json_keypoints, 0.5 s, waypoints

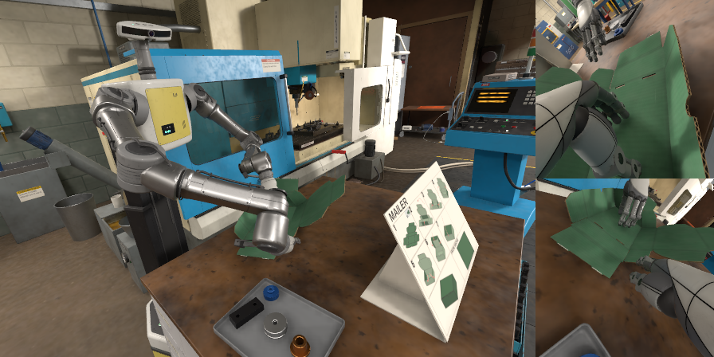R 666 -320 879, -1 2 -100, -4 100 2, 39, tips 30 105 101, 29 155 105, 5 166 110, -19 156 105. L 529 14 872, 8 4 -100, -54 84 -1, 65, tips 12 -10 134, 25 -92 136, 6 -92 135, -11 -92 131. Base. Camera 867 -887 1404, -33 87 -36, 94 32 -9
{"right": {"points": [667.0, -322.3, 999.1, 667.4, -349.8, 878.6, 665.1, -290.6, 879.6], "thumb": [30.4, 104.7, 101.1], "index": [28.6, 154.8, 104.8], "middle": [4.8, 165.6, 110.2], "ring": [-19.0, 156.5, 105.4]}, "left": {"points": [519.9, 9.2, 991.4, 506.3, 50.1, 871.6, 552.0, -21.9, 872.2], "thumb": [12.0, -10.4, 134.0], "index": [24.7, -91.8, 135.8], "middle": [6.4, -91.9, 135.3], "ring": [-11.1, -91.9, 131.2]}, "base": [0.0, 0.0, 0.000]}

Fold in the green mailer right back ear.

{"right": {"points": [676.3, -266.8, 969.4, 677.4, -295.3, 849.2, 675.1, -236.1, 849.7], "thumb": [30.8, 104.4, 100.7], "index": [28.5, 154.9, 104.7], "middle": [4.3, 164.8, 110.5]}, "left": {"points": [518.3, 9.9, 978.6, 505.1, 50.7, 858.7, 550.7, -21.3, 859.5], "thumb": [11.7, -9.8, 133.9], "index": [24.7, -91.6, 135.8], "middle": [6.4, -92.0, 135.2], "ring": [-11.2, -91.7, 131.2]}}
